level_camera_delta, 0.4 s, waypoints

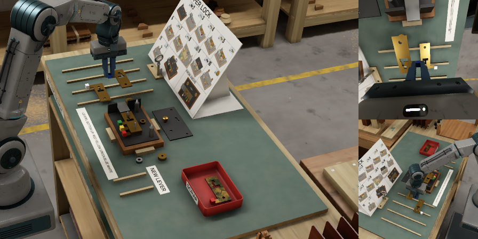R -170 1116 1680, 1 100 0, -92 1 -39, 11. Base. Camera 2104, 4 61 79, 100 -6 0

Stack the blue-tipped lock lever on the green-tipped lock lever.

R533489355500500500489 B500500500
